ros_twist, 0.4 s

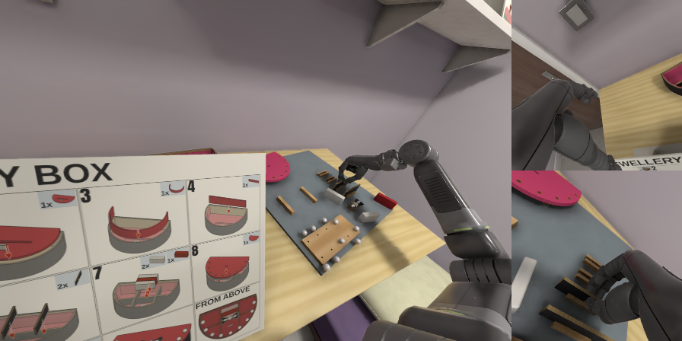R 378 -680 47, 8 0 -100, 100 -4 8, 0, tips 15 39 124, 24 54 125, 6 54 125, -10 40 59, -21 40 54. L 510 83 405, 0 0 -100, -100 0 0, 96, tips 15 12 123, 23 -106 124, 6 -106 125, -10 -40 67, -21 -39 60. Base. Head -38 22. Camera 230 -60 388, 57 -57 -59, -59 -78 19

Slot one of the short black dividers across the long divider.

right_twist: {linear: {x: 0.000, y: 0.002, z: 0.054}, angular: {x: 0.00, y: 0.00, z: 0.00}}
right_gripper: {position: 0.000}
right_thumb: {thumb_x: 0.000, thumb_y: 0.000, thumb_z: 0.000}
right_index: {index_x: 0.000, index_y: 0.000, index_z: 0.000}
right_middle: {middle_x: 0.000, middle_y: 0.000, middle_z: 0.000}
right_ring: {ring_x: 0.000, ring_y: 0.004, ring_z: -0.007}
right_little: {little_x: -0.002, little_y: 0.004, little_z: -0.007}
left_twist: {linear: {x: 0.000, y: 0.000, z: 0.000}, angular: {x: 0.00, y: 0.00, z: 0.00}}
left_gripper: {position: 0.096}
left_thumb: {thumb_x: 0.000, thumb_y: 0.000, thumb_z: 0.000}
left_index: {index_x: 0.000, index_y: 0.000, index_z: 0.000}
left_middle: {middle_x: 0.000, middle_y: 0.000, middle_z: 0.000}
left_ring: {ring_x: 0.000, ring_y: 0.000, ring_z: 0.000}
left_little: {little_x: 0.000, little_y: 0.000, little_z: 0.000}
cmd_vel: {linear: {x: 0.000, y: 0.000}, angular: {z: 0.000}}
head: {pan: 0.00, tilt: 0.00}
